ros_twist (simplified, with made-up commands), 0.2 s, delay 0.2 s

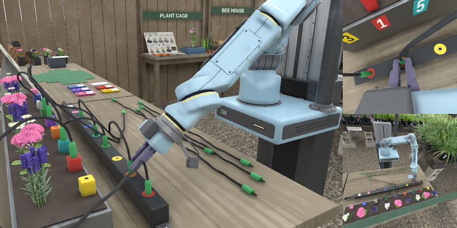R 675 269 61, 72 -11 -68, -16 -99 -1, 10. Base. Camera 886 800 352, -47 -83 -30, -87 49 0

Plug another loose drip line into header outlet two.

twist: {linear: {x: 0.005, y: -0.001, z: 0.049}, angular: {x: -0.01, y: -0.10, z: -0.02}}
gripper: {position: 0.000}
cmd_vel: {linear: {x: 0.000, y: 0.000}, angular: {z: 0.00}}
